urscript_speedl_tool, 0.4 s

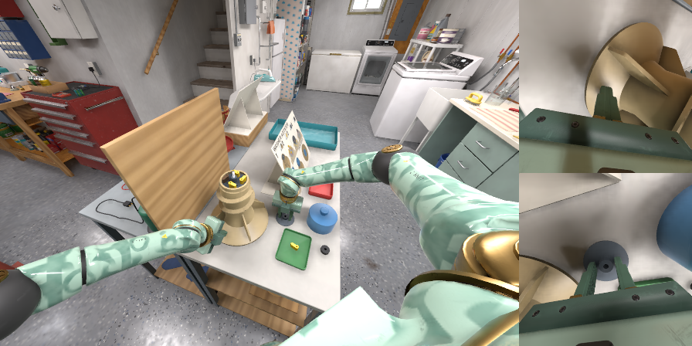R 109 618 436, 0 100 0, 94 0 -34, 33. L -138 603 348, 29 81 51, 40 -59 70, 0. Base. Head -26 41. Camera 1454, 0 65 76, 100 0 0

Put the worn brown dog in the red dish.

speedl(in_tool([-0.002, -0.011, -0.176, 0.00, 0.00, 0.04]), a=5) # right
rq_move(181) # right
speedl(in_tool([0.000, 0.000, 0.000, 0.00, 0.00, 0.00]), a=5) # left
rq_move(253) # left
set_base([0.000, 0.000, 0.000])
set_head([0.00, 0.00])
